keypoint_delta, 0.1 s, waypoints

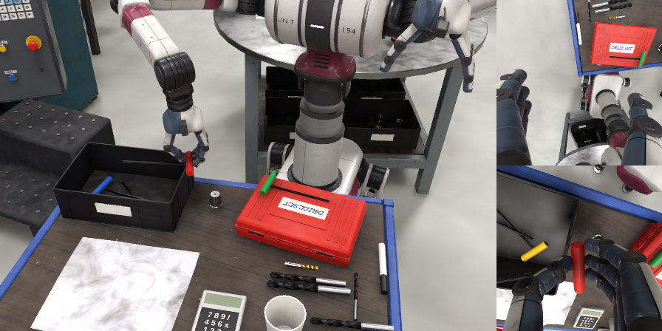R -147 739 967, 6 100 0, 98 -6 18, 13, tips 0 -17 144, 23 15 146, 0 14 146, -23 13 147. L 331 432 823, 0 100 0, -93 0 38, 126, tips 0 76 145, 23 -74 147, 0 -74 147, -23 -74 147. Camera 887, 0 62 78, 100 0 0

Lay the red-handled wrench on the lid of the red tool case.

R570499478516500502491501496t500512495i500494498m500494498r500492497 L500500501
